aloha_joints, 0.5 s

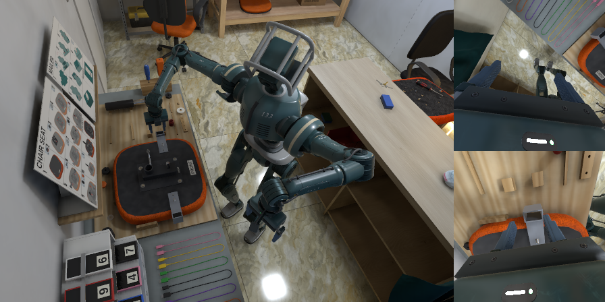R joints 101 80 -113 112 84 -80 144, 381 -403 138, 0 -6 -100, -93 36 -2, 56. L joints -29 130 36 89 124 -91 21, 449 367 385, 0 0 -100, 0 -100 0, 110. Torso joints 449. Base. Camera 850 553 1277, -45 -43 -78, -75 66 7
[-0.503, 2.262, 0.630, 1.557, 2.163, -1.587, 0.373, 1.00, 1.765, 1.393, -1.979, 1.958, 1.470, -1.389, 2.511, 0.51, 0.449, 0.000, 0.000, 0.000]

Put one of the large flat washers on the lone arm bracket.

[-0.503, 2.262, 0.630, 1.557, 2.163, -1.587, 0.373, 1.00, 1.721, 1.585, -1.952, 1.879, 1.269, -1.398, 2.080, 0.51, 0.449, 0.000, 0.000, 0.000]
